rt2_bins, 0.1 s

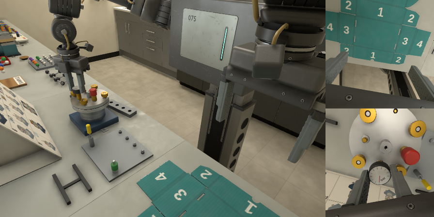R 491 -279 168, 0 0 -100, -51 86 0, 37. L 424 345 323, 0 0 -100, 0 -100 0, 110. Base. Camera 696 438 517, -56 -63 -53, -76 65 3

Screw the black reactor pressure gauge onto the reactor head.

0 127 129 128 128 128 119 136 128 128 128 128 128 128 0 128 128 128
